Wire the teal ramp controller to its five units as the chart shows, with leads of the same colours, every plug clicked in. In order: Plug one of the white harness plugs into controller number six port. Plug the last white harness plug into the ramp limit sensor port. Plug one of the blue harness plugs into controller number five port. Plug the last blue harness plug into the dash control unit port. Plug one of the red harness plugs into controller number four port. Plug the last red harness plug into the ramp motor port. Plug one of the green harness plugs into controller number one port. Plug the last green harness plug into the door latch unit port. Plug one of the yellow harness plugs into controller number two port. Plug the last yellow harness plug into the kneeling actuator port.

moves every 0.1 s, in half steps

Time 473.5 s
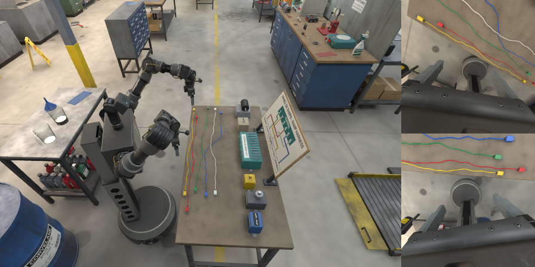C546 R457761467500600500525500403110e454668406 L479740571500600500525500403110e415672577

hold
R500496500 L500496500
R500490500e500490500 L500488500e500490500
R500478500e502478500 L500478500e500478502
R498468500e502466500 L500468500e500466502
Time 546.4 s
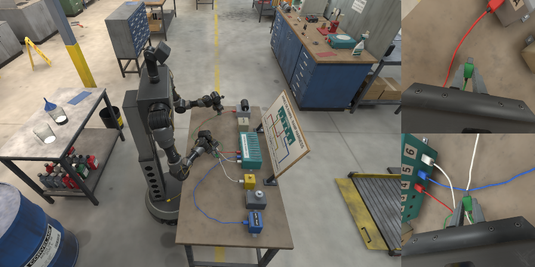C546 R527812494541591490429525434019e464779437 L540812613521597514555500416019e454778602

R548496578490464502500 L532498446500530500500
R548496578490464504500 L532496446500530498500
R548498578490464506500 L532496444500532498500
R548498574490464508500 L532498444500530500500
R546498572490466508500 L534498444498530500500
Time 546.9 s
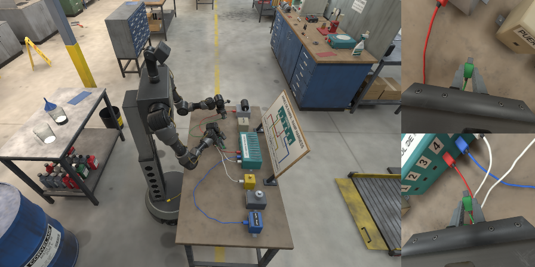C546 R540811515539592494454514412019e478776457 L549812598525597508529500404019e460777593

R546496572490466510500 L534500446498530500500
R546498574490464512500 L536502446500530500500
R544502570492466512500 L534506450500530500500
R546506566494466512500 L534510456500528500500
R546512556494470512500 L532516464500522500500
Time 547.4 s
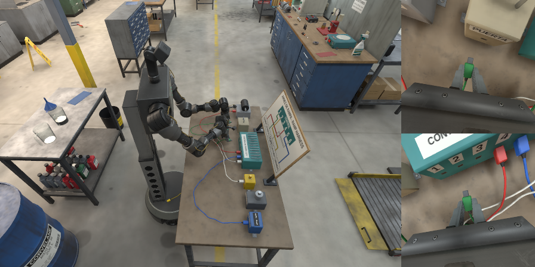C546 R553812534530595497484502401019e491767476 L558813585526597500501500400019e468775585

R546520542496478508500e560446540 L532520474500514498500
R540528526498486504500 L528524486
R530524512 L520520494
R518518502 L512512498
R508508498 L504504500
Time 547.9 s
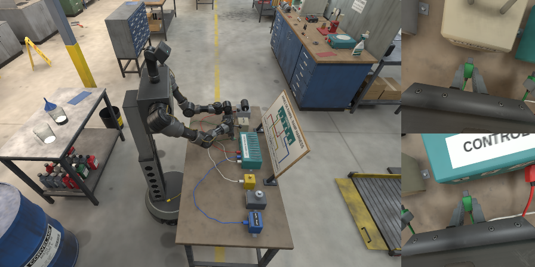C546 R563818540526597498496499400019e502757483 L565818581526597499495500400019e473772582

hold
hold
hold
R508498498502500502500 L510500500500500502500
R516496498 L518500500
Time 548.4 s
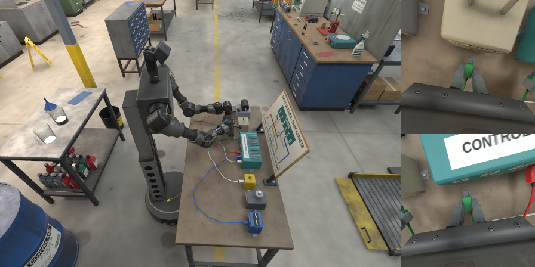C546 R563818540526597499495500400019e502756483 L565818581526597499495500400019e474771582

R518496498 L520498500
R518498498 L516500500
R516500500 L516498500
R518500500 L516500500
R520498500 L522498500
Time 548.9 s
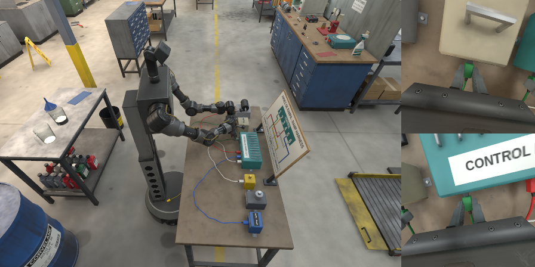C546 R568818540525597499495500400019e506753484 L570818581525597499495500400019e479769582

R524500498 L526498498
R532500498 L532500498
R534500498 L534500498
R532500498 L532500498
R526500498
